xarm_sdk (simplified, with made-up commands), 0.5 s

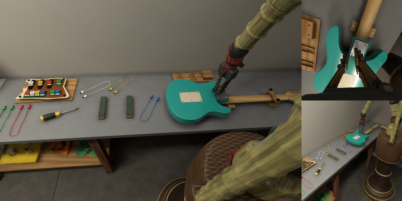R 544 -104 108, 0 0 -100, -93 -36 0, 18. Base. Camera -89 362 832, 62 -7 -78, -7 -100 3
arm.set_servo_cartesian([544.3, -103.9, 107.7, 180.0, 0.1, -69.1])
arm.set_gripper_position(113)
base.move(0.0, 0.0, 0.0)

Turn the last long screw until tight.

arm.set_servo_cartesian([548.8, -102.5, 103.3, 180.2, -0.1, -24.9])
arm.set_gripper_position(0)
base.move(0.2, -0.2, 0.0)
